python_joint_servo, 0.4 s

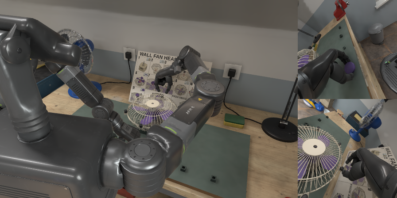R joints 92 29 -87 47 123 -75 -64, 613 -185 167, 1 4 -100, 21 98 4, 13, tips 15 27 124, 15 66 126, 7 44 75, -9 40 66, -21 39 60. L joints 118 -3 -138 111 115 -1 -8, 305 -101 37, 0 0 -100, 5 100 0, 38, tips 15 -19 124, 24 -73 126, 6 -72 125, -10 -40 62, -21 -39 56. Torso joints 351. Base. Camera -286 -301 714, 82 17 -55, 20 -98 -1
right.servo_j([1.605, 0.514, -1.518, 0.818, 2.147, -1.303, -1.115])
right.gripper.move(0.013)
right.move_thumb(0.015, 0.027, 0.124)
right.move_index(0.015, 0.066, 0.126)
right.move_middle(0.007, 0.044, 0.075)
right.move_ring(-0.009, 0.040, 0.066)
right.move_little(-0.021, 0.039, 0.060)
left.servo_j([2.053, -0.044, -2.402, 1.930, 2.008, -0.020, -0.137])
left.gripper.move(0.038)
left.move_thumb(0.015, -0.019, 0.124)
left.move_index(0.024, -0.073, 0.126)
left.move_middle(0.006, -0.072, 0.125)
left.move_ring(-0.010, -0.040, 0.062)
left.move_little(-0.021, -0.039, 0.056)
torso.move(0.351)
base.move(0.000, 0.000, 0.000)

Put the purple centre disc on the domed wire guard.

right.servo_j([1.605, 0.515, -1.518, 0.821, 2.146, -1.302, -1.113])
right.move_ring(-0.009, 0.039, 0.065)
left.servo_j([2.091, -0.003, -2.352, 1.965, 2.011, -0.071, -0.126])
left.gripper.move(0.023)
left.move_thumb(0.016, -0.029, 0.123)
left.move_index(0.023, -0.067, 0.124)
left.move_middle(0.006, -0.067, 0.124)
left.move_ring(-0.009, -0.040, 0.058)
left.move_little(-0.021, -0.039, 0.053)
